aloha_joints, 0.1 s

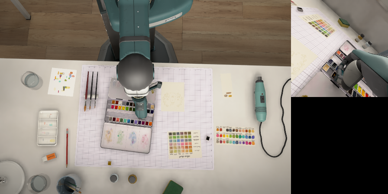R joints 15 68 129 -46 6, 400 -73 760, -11 9 -99, 93 -34 -14, 0, tips 18 40 106, 19 50 107, 7 44 69. Torso joints 754. Camera 573 -121 2021, -18 6 -98, 29 96 0
[0.265, 1.185, 2.252, -0.808, 0.103, 0.00, 0.018, 0.040, 0.106, 0.019, 0.050, 0.107, 0.007, 0.044, 0.069, 0.754]

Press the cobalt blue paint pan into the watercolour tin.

[0.267, 1.173, 2.263, -0.803, 0.101, 0.00, 0.019, 0.049, 0.101, 0.021, 0.042, 0.102, 0.007, 0.044, 0.066, 0.754]
